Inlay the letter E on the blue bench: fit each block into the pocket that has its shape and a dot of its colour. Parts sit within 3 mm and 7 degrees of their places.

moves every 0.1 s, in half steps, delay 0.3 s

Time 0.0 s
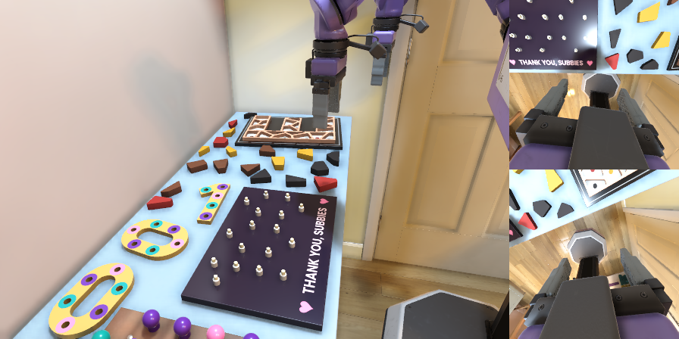C529 R585560479500600500544500590094e656483520 L536562415500600500544500590094e570471347

hold
R498500502
R488502505502504504500
R471506515505508512500
R446510527510514521500
R421512539513518531500
R396512551516524541500e475492486
R373508561517526551500e468490481
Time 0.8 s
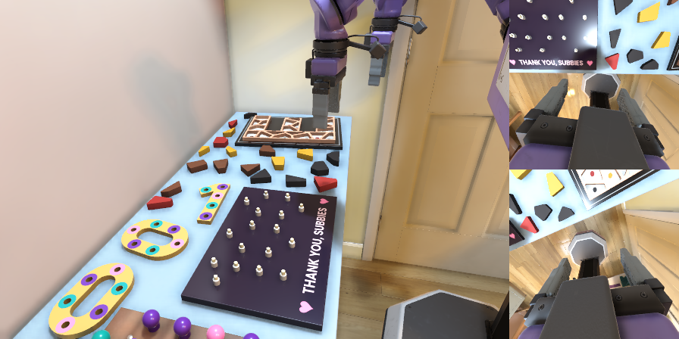C529 R583560481497600501546500589094e655483520 L536562415500600500544500590094e570471347

R355502567517528559500e464490477
R339494568516526567500e460492477
R331486563511520573500e454496476
R326478552505512578500e451494472
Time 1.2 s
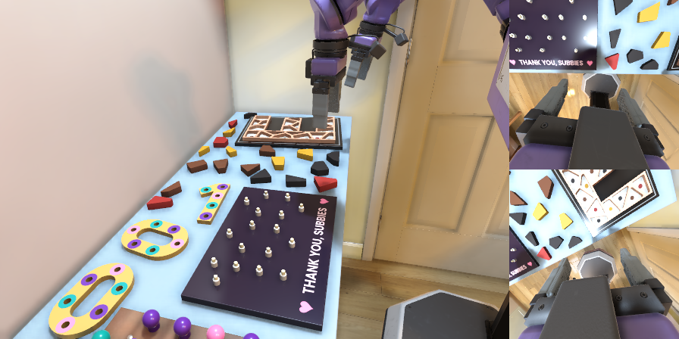C529 R568562488478597511556504583094e652482519 L536562415500600500544500590094e570471347

R330472535499500578500e447496471
R340472512492488573500e445498467
R358478488485476562500e443502465
R382492464480464546500e442504463
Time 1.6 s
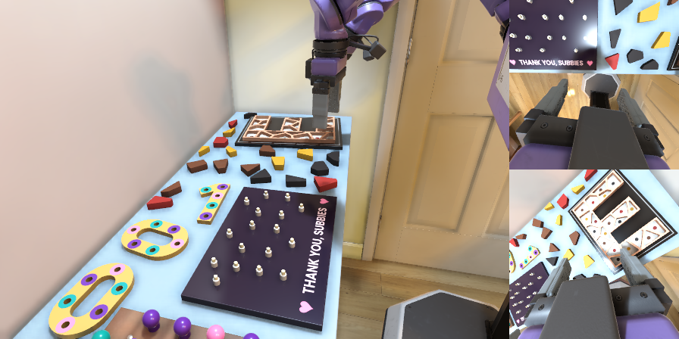C529 R543560498447582520560520577094e645481515 L536562415500600500544500590094e570471347

R411512446476454528500e442508461
R444536435475448508500
R478562432477446488500e444514461
R511584441481448468500e444516463
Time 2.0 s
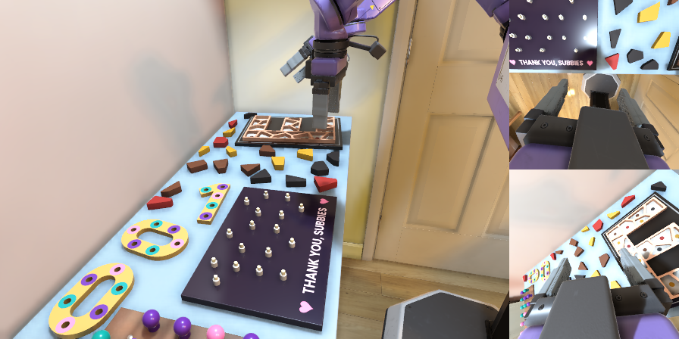C529 R521557497422562508542542580094e636481510 L536563415500600500544500590094e570471347

R543602460489454449500e446518463
R569612486500462434500e450518460
R585612512509472425500e454518460
R596602536519482422500e458518460
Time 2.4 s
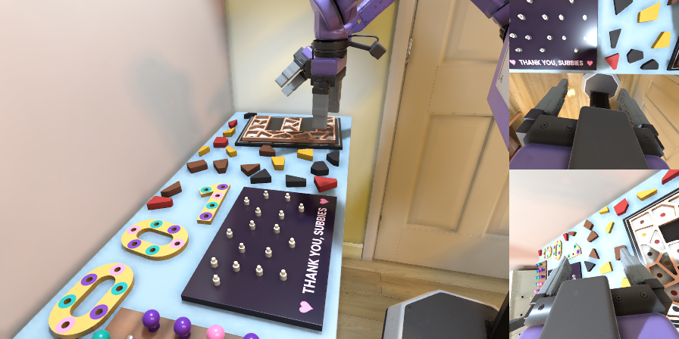C529 R518568486430567476520551584094e625483502 L536562415500600500544500590094e570471347

R597586556527492425500e460516461
R593568570534500431500e467514465
R583548575537504439500e471514468
R571532574536506449500e475512472
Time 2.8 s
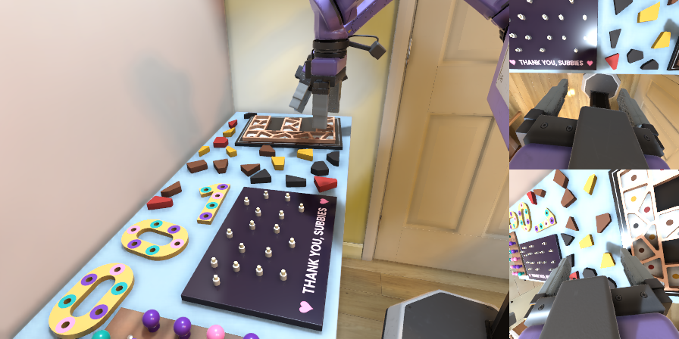C529 R531584489463589474526536589094e619486496 L536563415500600500544500590094e570472347

R556518565532508459500e480512478
R541510551525506470500e484508481
R527504536518506480500e489506489
hold
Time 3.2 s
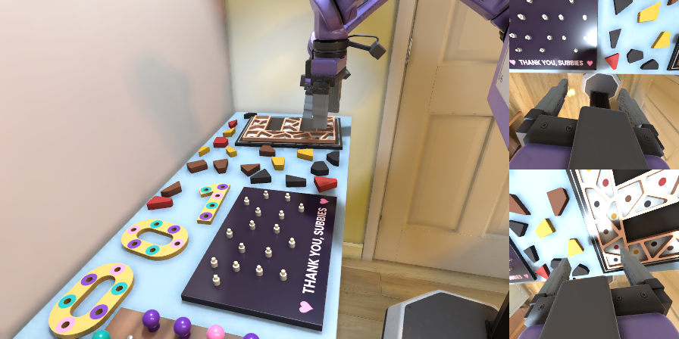C529 R541590499489599490534513593094e616488493 L536563415500600500544500590094e570471347

hold
R502500502502500498500
hold
hold
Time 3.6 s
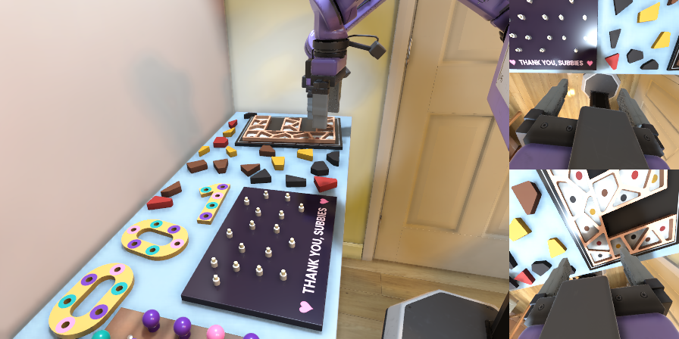C529 R546591504500600500538500593094e614489491 L536562415500600500544500590094e570471347

R500500500
B500500501
B504500509
B510500523
R498500498 L498500498 B517501541
R494502497 B523501556
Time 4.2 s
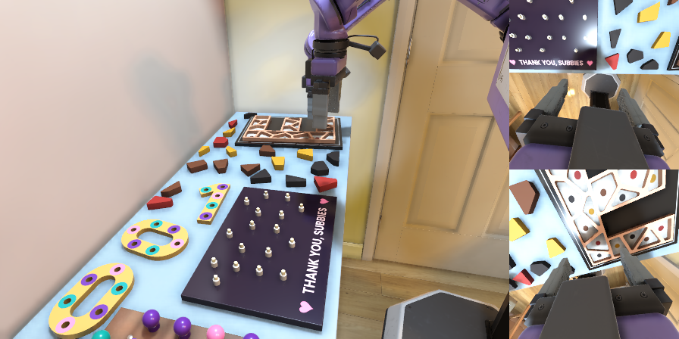C529 R546591504500600500537500593094e614489491 L536562415500600500544500590094e570471347

R493502495 B528502567
L498502496 B531502573
B532502574
L502500498 B530502569
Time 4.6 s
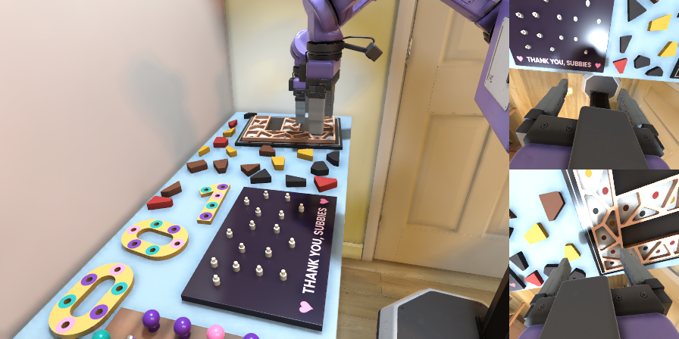C529 R531591495500600500528500596094e600489488 L530562405500600500535500594094e571471341

B526502562
B521501551
B515501534
B507500517
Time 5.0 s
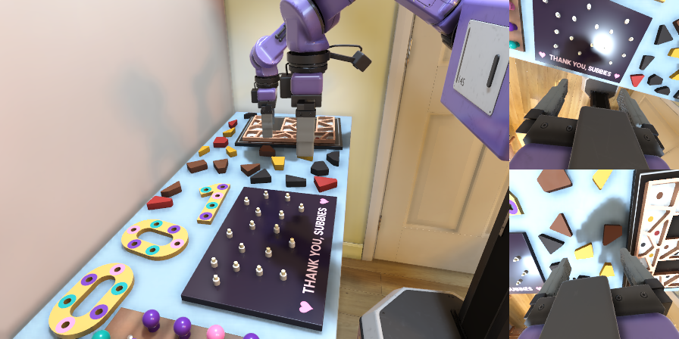C529 R503591471500600500508500600094e572489479 L520563383500600500515500599094e573471329

R503498506 L503496506
hold
hold
hold
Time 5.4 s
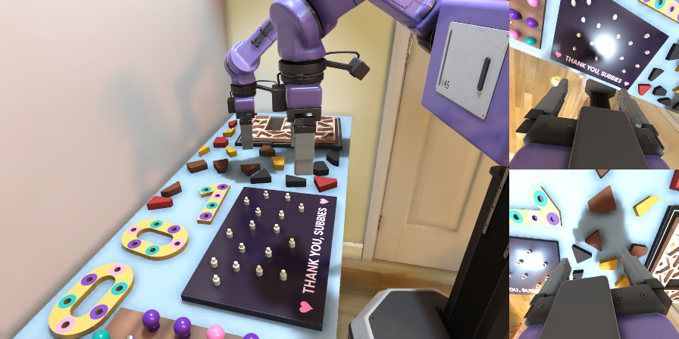C529 R490592456500600500497500600094e558489472 L517563370500600500504500600094e576471323

hold
R500500500
hold
L502500502
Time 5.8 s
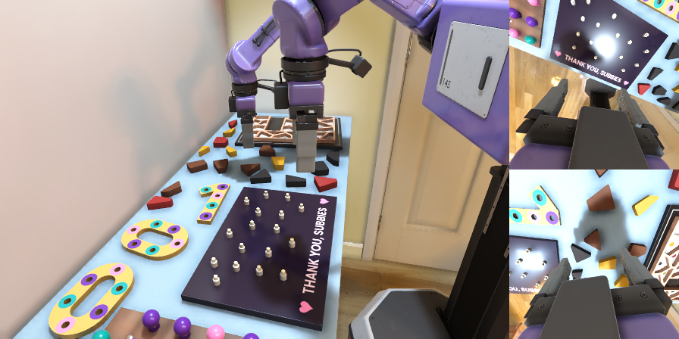C529 R490591457500600500497500600094e558489472 L517562371500600500504500600094e576471323

hold
hold
hold
hold
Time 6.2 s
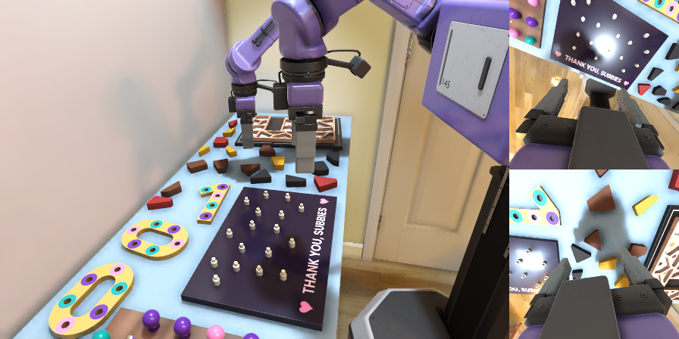C529 R491591457500600500497500600094e558489472 L517562371500600500504500600094e576471323

hold
R500518498500500500462
R498540496
R497564494
R497578494500498500500
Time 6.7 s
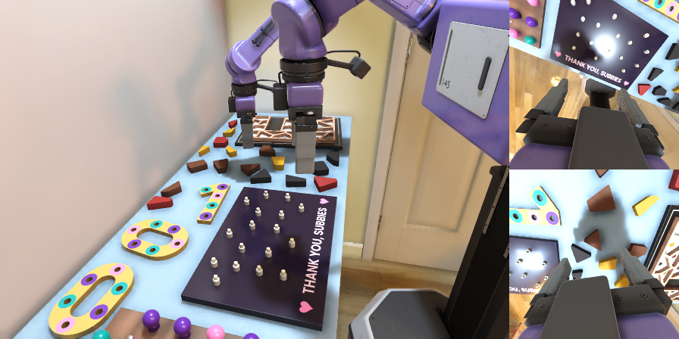C529 R490591457500600500497500600094e558489472 L517563371500600500504500600094e576471323

R495576494
R498566496
R500554498
R500544498
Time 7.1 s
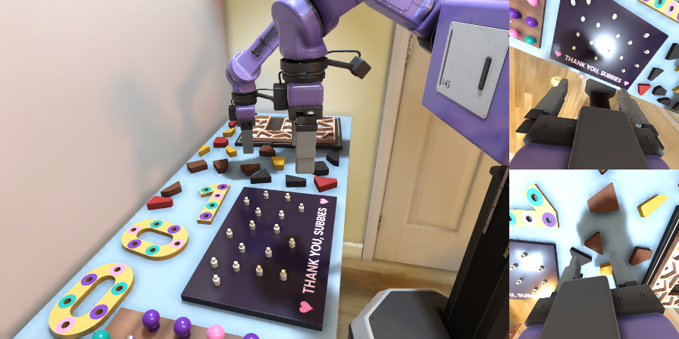C529 R490599457500600500497500600056e555493471 L517563371500600500504500600094e576471323

R502534500
R500524500
R500516500
hold
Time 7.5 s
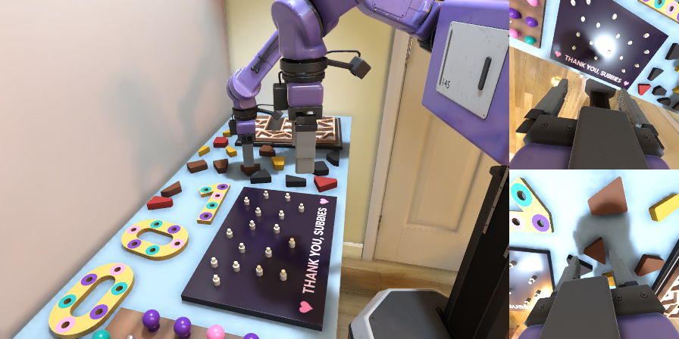C529 R490608456500600500496500600056e552499470 L517563371500600500504500600094e576471323

hold
hold
hold
R500514500
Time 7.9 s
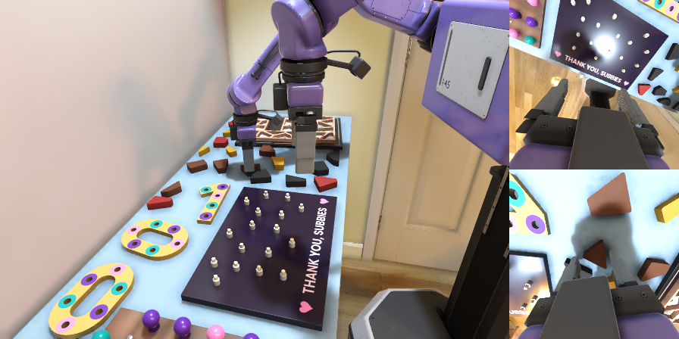C529 R490611456500600500496500600056e552501470 L517563371500600500504500600094e576471323

R500526500500502500500
R500526500
R500518500500502500460
R498508500500500502460
R500502500500500500460
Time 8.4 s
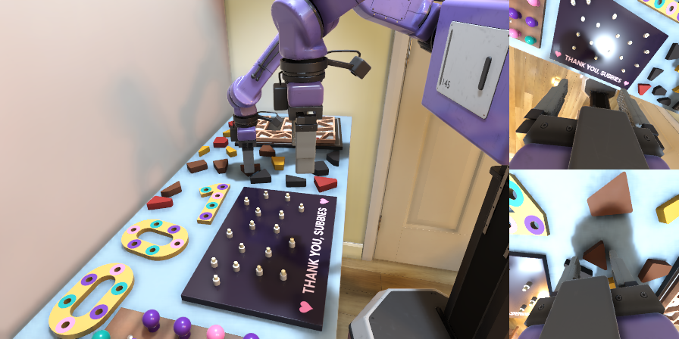C529 R490613456500600500497500600056e551502470 L517562371500600500504500600094e576471323

R500502500500500500490
R500500500500500500490
R500480500500500500490
R502458504500502500500
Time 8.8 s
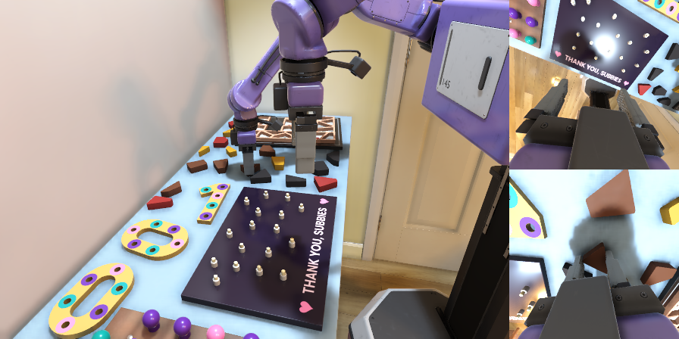C529 R490615456500600500497500600042e551504469 L517562371500600500504500600094e576471323

R518440519500514500500
R538436541500530500500
R567444574500550500500
R592458604500566500500
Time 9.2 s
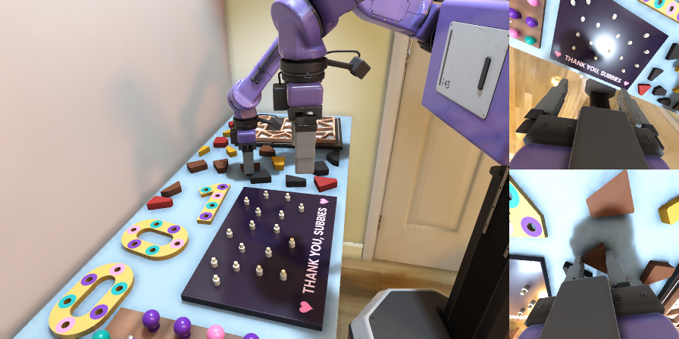C529 R490613456500600500497500600042e551502469 L517563371500600500504500600094e576471323

R611472625500578500500
R622482636500584498500
R627486639500586498500
R629490641500586498500
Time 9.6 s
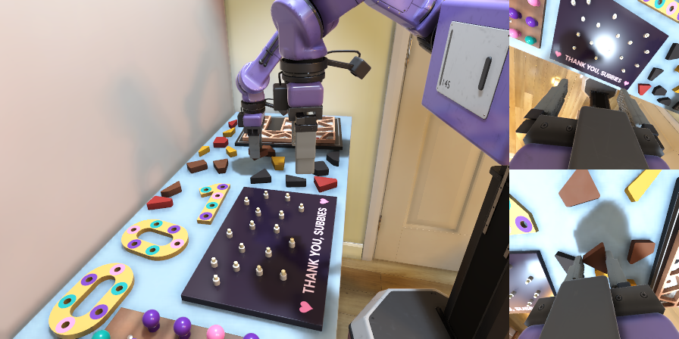C529 R497604465499600500517500598042e557490473 L517563371500600500504500600094e576471323

R629492641500586500500
R631492641500586500500
R629492643500586500500
R631492641500586498500
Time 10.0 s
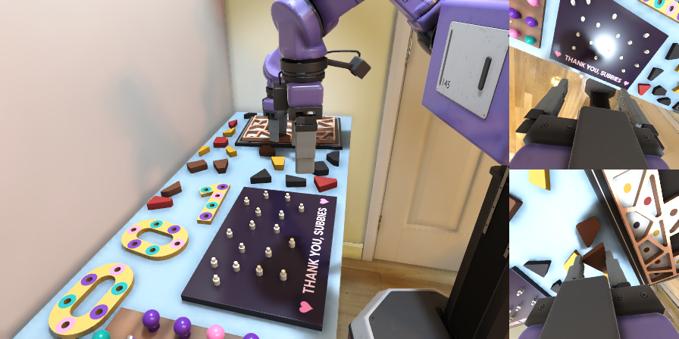C529 R515601485500600500557500582042e566479480 L517563371500600500504500600094e576471323

R629492643500586498500
R629494641500586498500
R622500636502586498500
R613510624502584498500
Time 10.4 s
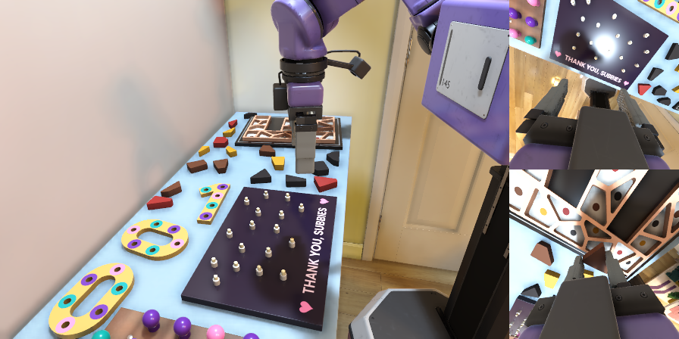C529 R535600506499600500587501549042e575473489 L517563371500600500504500600094e576471323

R593522602502572498500
R571532578502556498500
R545534550502536500500
R524528526
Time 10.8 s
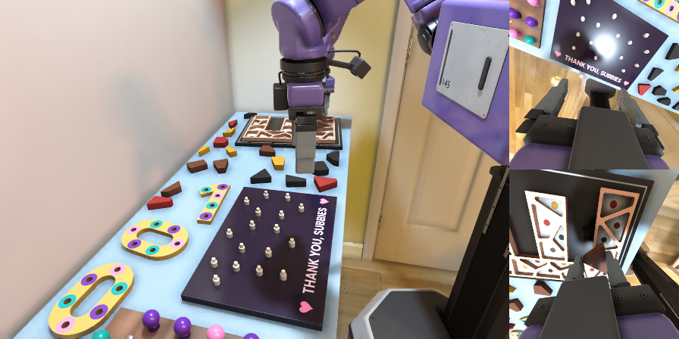C529 R553600527499600499600501506042e583472498 L517562371500600500504500600094e576471323

R509518511
hold
hold
hold
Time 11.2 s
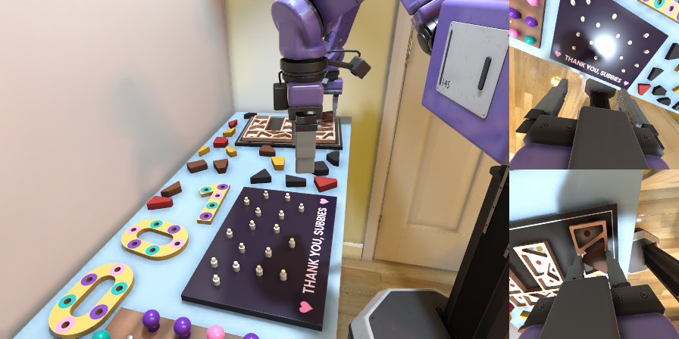C529 R562605536500600500598500482042e584475505 L517562371500600500504500600094e576471323

R500502500
R502506500
R502510500
R502512500
R500514500
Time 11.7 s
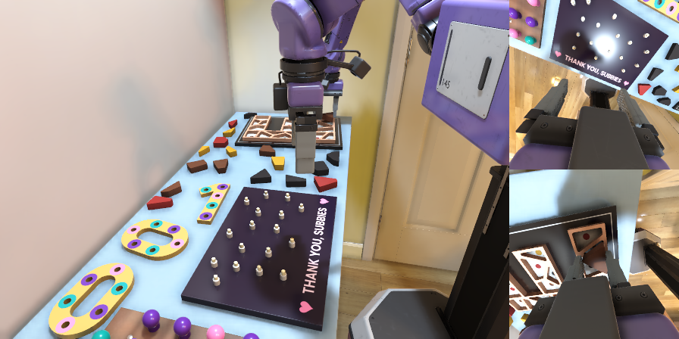C529 R562606537500600500598500481042e583476505 L517563371500600500504500600094e576471323

R500516500
R500516500
R500516500
R500514500
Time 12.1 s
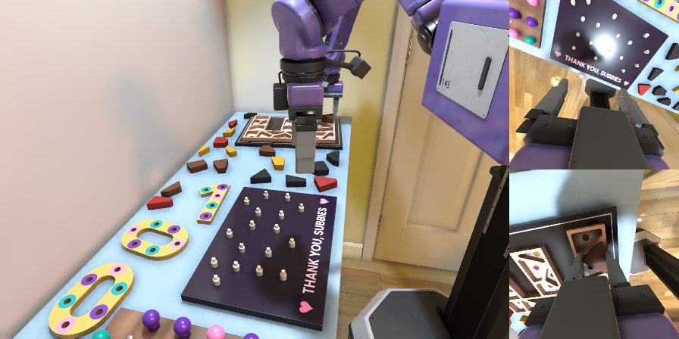C529 R563607537500600500598500481042e583477506 L517563371500600500504500600094e576471323

hold
hold
hold
hold
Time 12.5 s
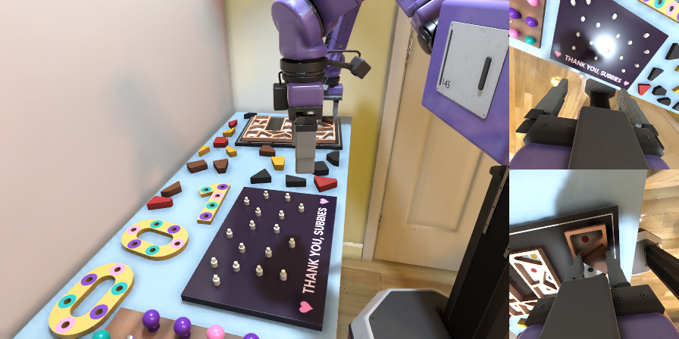C529 R563610537500600500598500481042e582478508 L517563371500600500504500600094e576471323

R500500500500502500510
R500500500500502500505
hold
hold
R500492500
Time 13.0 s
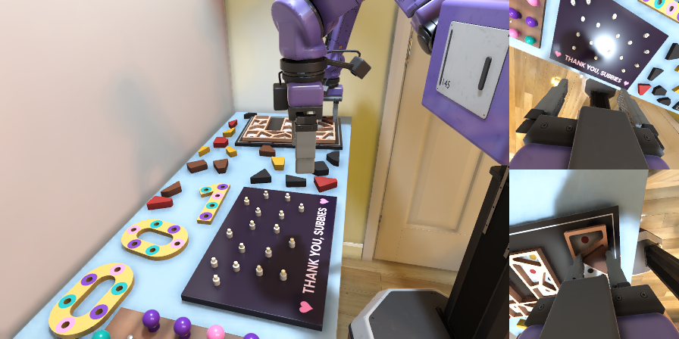C529 R563610537500600500598500481052e582479508 L517563371500600500504500600094e576471323

R500476500
R492460495500492500500
R471452485500476500500
R441452467500452498500
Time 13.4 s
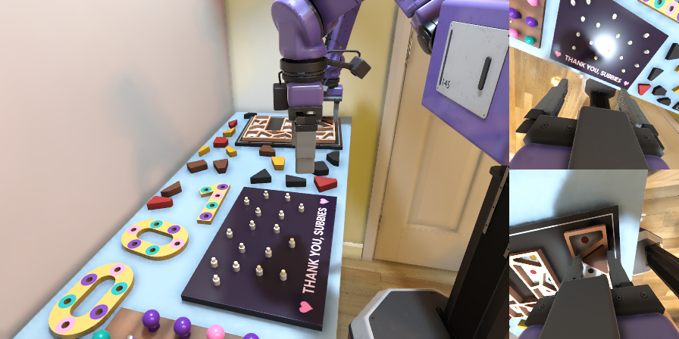C529 R563610537500600500598500480047e582479508 L517563371500600500504500600094e576471323

R403462448500428498500e487488463
R376474435500410498519e471502466
R357486424500400500500
R348494421500396500500
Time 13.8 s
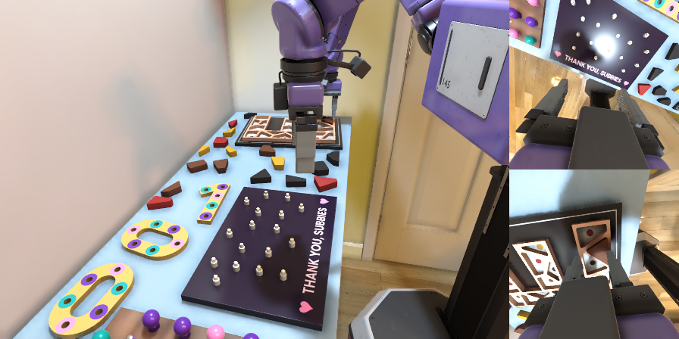C529 R559604535500600500599500489047e583475504 L517562371500600500504500600094e576471323

R344498417500396500500
R344500417500396500500
R342502416498396500500
R342502416498394502500
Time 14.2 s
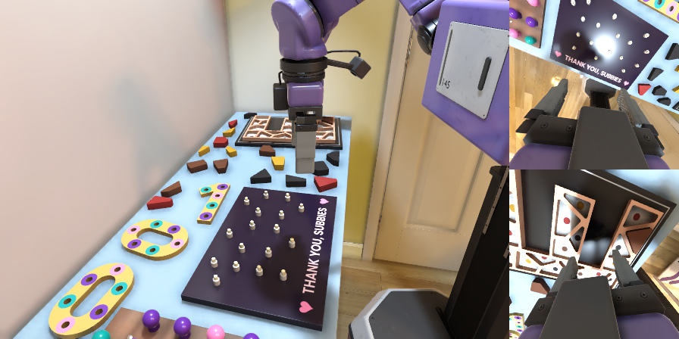C529 R540601525501600501593499537066e577476498 L517563371500600500504500600094e576471323

R342502416498394502500
R344502417498394502500
R344502417500394502500
R348506421500396502500
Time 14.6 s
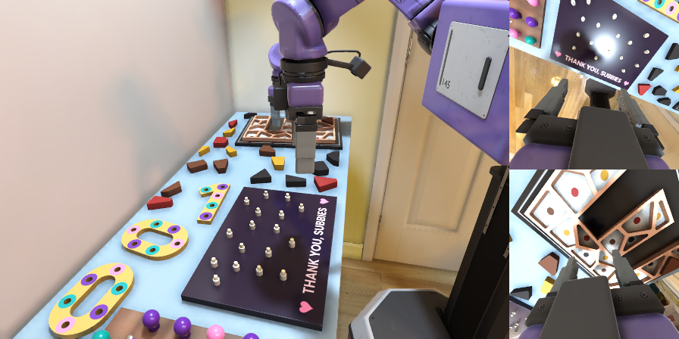C529 R516601513501600501560499580066e568483496 L517563371500600500504500600094e576471323

R355512425500396502500
R374522435500404502500
R401532449500418502500
R431540464500440502500
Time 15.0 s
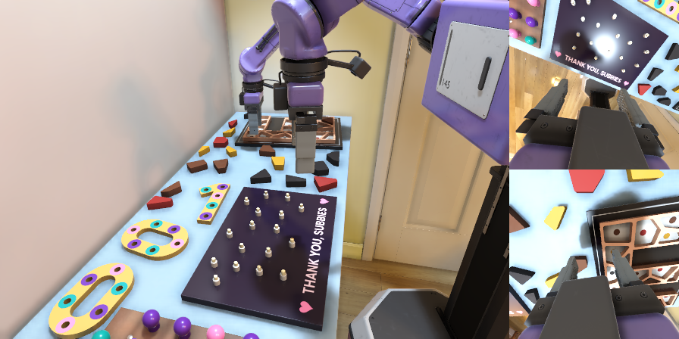C529 R489602499500600501502499600066e556500492 L517562371500600500504500600094e576471323

R462542479
R481538492
R494530499
R498522500500498500500
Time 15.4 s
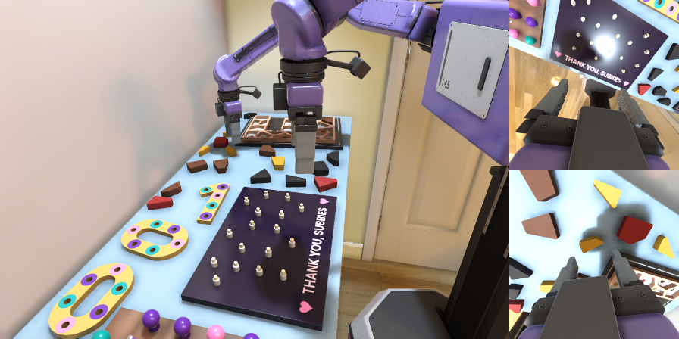C529 R474606491500600501461500592066e550516488 L517563371500600500504500600094e576471323

hold
hold
hold
hold
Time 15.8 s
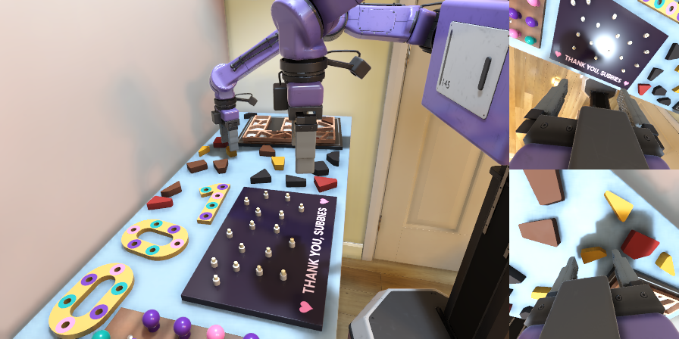C529 R473610490500600500457499590066e549519487 L517562371500600500504500600094e576471323

R500514500
R500526500
R500528500498502500500
R500520500498502500460
R500508500500502500460
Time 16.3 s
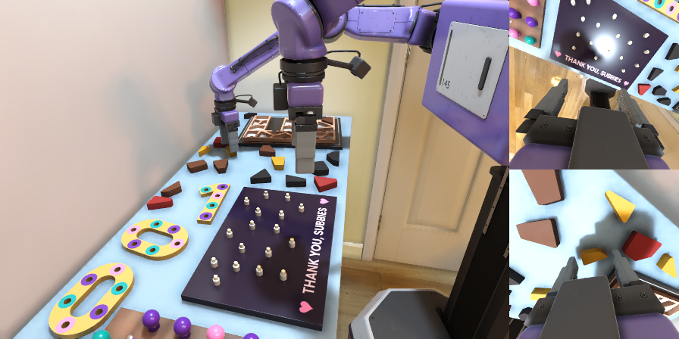C529 R473612490500600501456500590066e549521487 L517563371500600500504500600094e576471323

R500502500500500500460
R500502500500500500490
R500498500500500500490
R500478500500500500490
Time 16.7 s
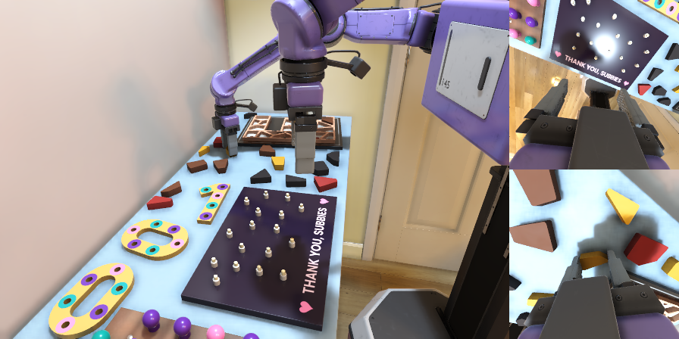C529 R473615490500600500457500590049e548523487 L517563371500600500504500600094e576471323

R502456504500502500500
R512438521500510500500
R526434544500522500500
R545440580500538500500
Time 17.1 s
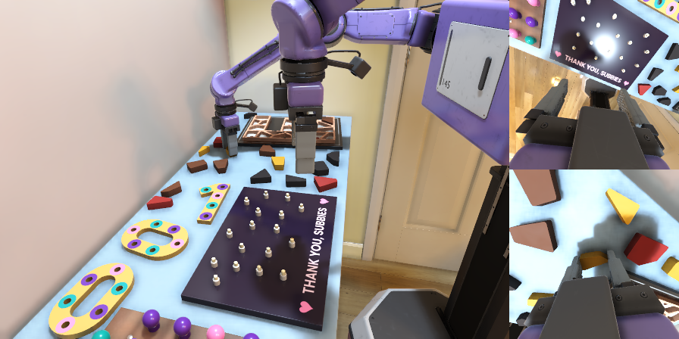C529 R473615490500600500457500590049e548523487 L517563371500600500504500600094e576471323

R562452611500552500500
R576464636500560500500
R583476647500564500500
R588482653500566500500
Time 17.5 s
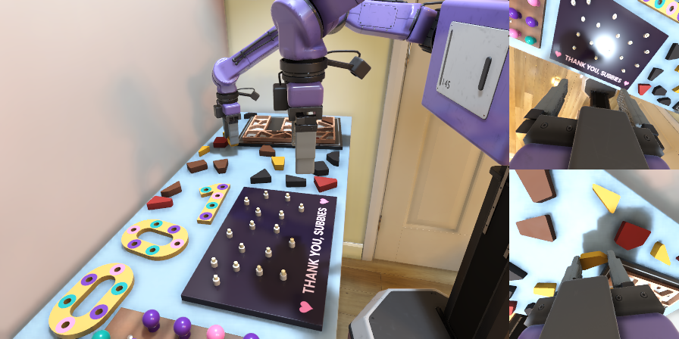C529 R475606495500600500465500594049e551513490 L517563371500600500504500600094e576471323

R588488653500566498500
R583496645500566498500e550482568
R576506636500564498500
R562520611500556500500
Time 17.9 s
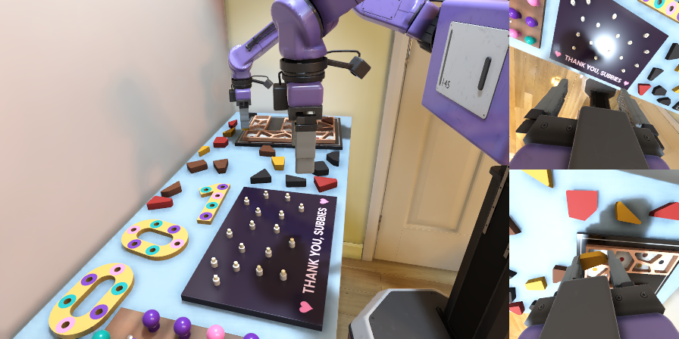C529 R487601516499600500497500600049e558503501 L517563371500600500504500600094e576471323

R548530584500544500500
R529532550500528500500
R514528525
hold
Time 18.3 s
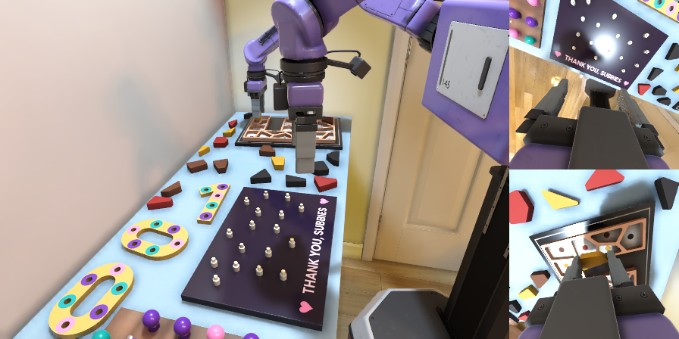C529 R500601539500600500533500594049e566502512 L517562371500600500504500600094e576471323

hold
hold
hold
R500502500
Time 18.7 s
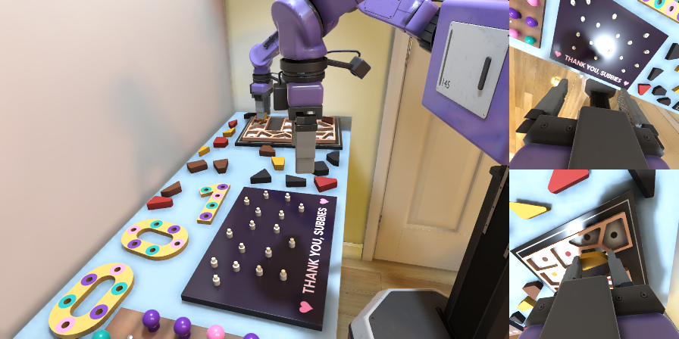C529 R503605543500600500541500591049e566504514 L517563371500600500504500600094e576471323

R500506500
R500510498
R500514498
R500514498
R500516500
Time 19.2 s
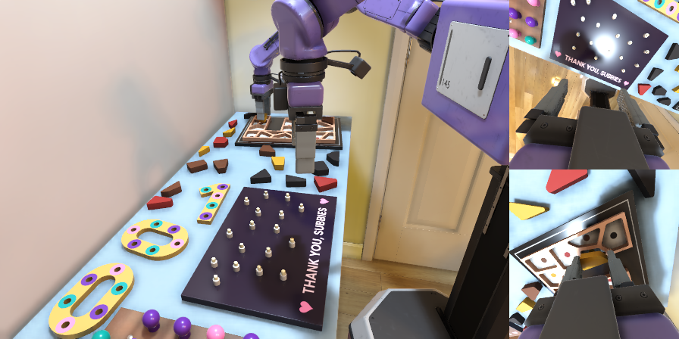C529 R503606544500600500541500591049e566504514 L517563371500600500504500600094e576471323

R500516500
R500516500
R500514500
hold
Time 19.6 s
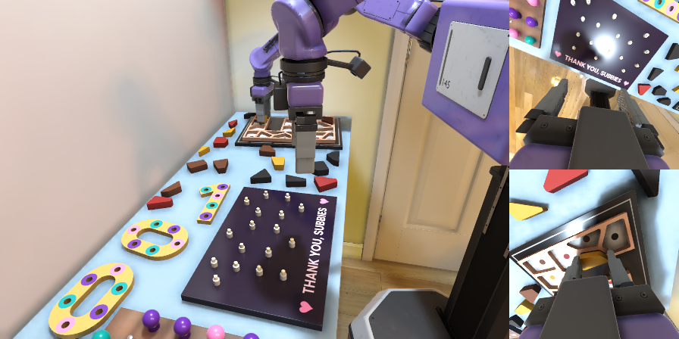C529 R503608543500600500541500591049e565506514 L517563371500600500504500600094e576471323

hold
hold
hold
R500500500500500500510
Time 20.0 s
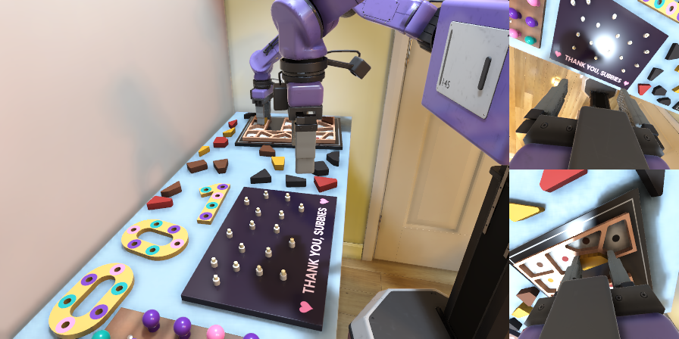C529 R503610544500600500541500591049e565507514 L517563371500600500504500600094e576471323

R500500500500500500505
hold
hold
R500492500
R500476500
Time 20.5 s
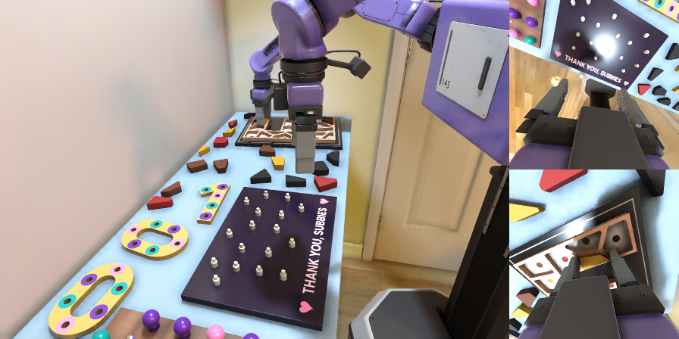C529 R502611544500600500541500591057e565507514 L517563371500600500504500600094e576471323

R501460488
R501450466500496500500
R502452434500490500500
R501462398500484500500
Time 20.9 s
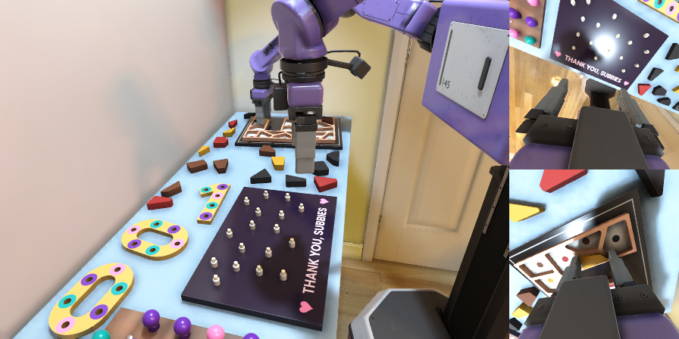C529 R502610544500600500541500591054e565507514 L517563371500600500504500600094e576471323

R500474365500482500512
R500486345500480500500
R501494335500478498500
R503498333500478498500
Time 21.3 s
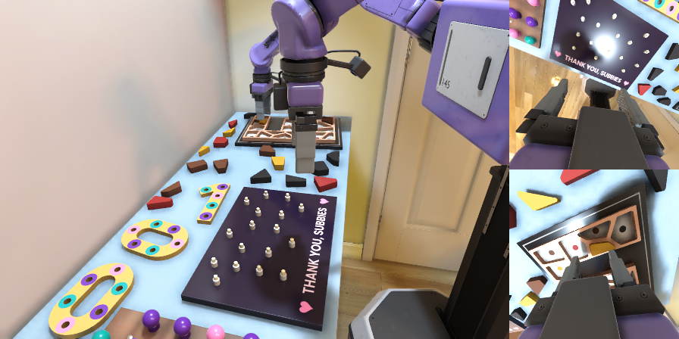C529 R503603536499600500538500593054e566499511 L517562371500600500504500600094e576471323

R503500331500478498500
R503502331500478500500
R503502331500478500500
R503502331498478500500e485486423
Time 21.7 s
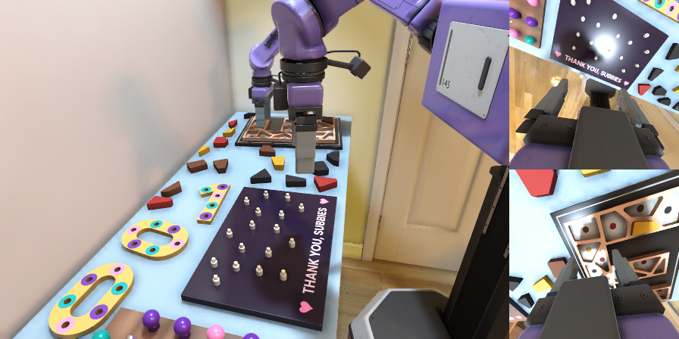C529 R502601512500600500527500596066e564491500 L517563371500600500504500600094e576471323

R503502331498478500500e485492423
R503504331498478500500
R502506337500478500500
R502514345500478500500
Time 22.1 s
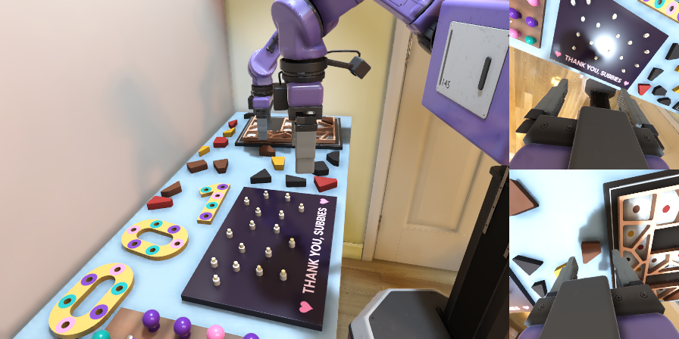C529 R502601487500600501516499599066e562487487 L517563371500600500504500600094e576471323

R502522363500480500500
R502532391498482500500
R501538424
R500540458498492500500
